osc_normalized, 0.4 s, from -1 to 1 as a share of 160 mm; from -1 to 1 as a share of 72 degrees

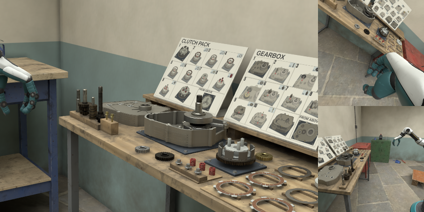R 593 -312 233, 0 -1 -100, 100 5 0, 28, tips 15 25 125, 21 67 125, 4 68 125, -12 69 122, -28 71 109. Base. Camera 351 -1531 534, 46 86 -23, 89 -46 3

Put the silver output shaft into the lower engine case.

[-0.007, 0.003, 0.014, 0.000, 0.000, 0.000, 0.48, 0.000, 0.016, 0.000, 0.000, -0.003, -0.002, 0.000, 0.004, -0.003, 0.000, 0.000, 0.000, -0.001, -0.012, -0.001, 0.000, 0.000, 0.000]
